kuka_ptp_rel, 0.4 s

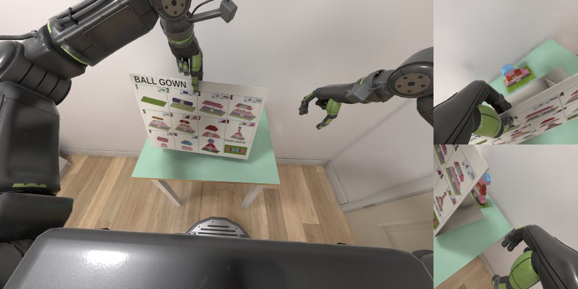R joints 62 71 -43 119 80 -77 19, 446 -284 1012, -1 0 -100, 91 42 -1, 54, tips 15 13 124, 24 81 125, 6 81 125, -10 41 66, -21 39 60. L joints 100 29 -75 96 80 -100 65, 488 85 1083, -24 -1 -97, -97 0 24, 0, tips 14 -39 124, 23 -51 126, 5 -53 125, -10 -43 56, -22 -41 51. Torso joints 385. Base. Head 3 55. Camera 95 2 1343, 57 3 -82, 5 -100 0

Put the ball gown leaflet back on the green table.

R: PTP_REL {A1 -0.01, A2 0.04, A3 0.02, A4 0.05, A5 0.01, A6 0.01, A7 0.02}
L: PTP_REL {A1 -4.70, A2 1.27, A3 -1.91, A4 3.50, A5 -3.94, A6 3.31, A7 2.02}
